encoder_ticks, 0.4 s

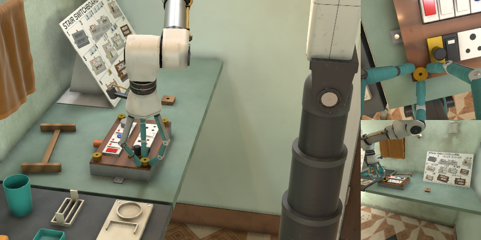R joints 70 20 -110 114 59 -81 -128, 410 16 56, 5 -9 -99, -65 -76 4, 20, tips 0 -17 199, 14 8 200, -15 8 200. Torso joints 519. Base. Camera 88 1057 779, 19 -85 -49, -98 -21 -1
2845,2278,801,3345,2724,1129,592,20,0,-17,199,14,8,200,-15,8,200,519,0,0,2048

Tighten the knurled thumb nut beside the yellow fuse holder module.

2839,2280,807,3343,2723,1127,621,2,0,-2,194,-6,-4,191,6,-3,191,519,0,0,2048
